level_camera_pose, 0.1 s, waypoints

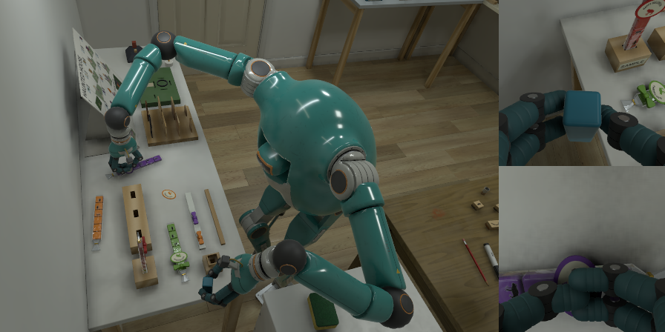R -310 1032 881, 1 100 0, -84 1 -54, 0, tips 0 -4 125, 12 0 127, -12 0 127. L 1 869 397, -70 72 2, 3 0 100, 17, tips 0 17 145, 12 -17 146, -12 -17 146. Base. Camera 1040, 8 74 67, 99 -11 0
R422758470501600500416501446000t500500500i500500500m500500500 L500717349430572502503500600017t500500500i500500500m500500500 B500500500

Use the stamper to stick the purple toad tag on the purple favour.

R423758470501600501416501446000t500503499i500498501m500498501 L500717349430571503504500600003t500474487i500522490m500524488
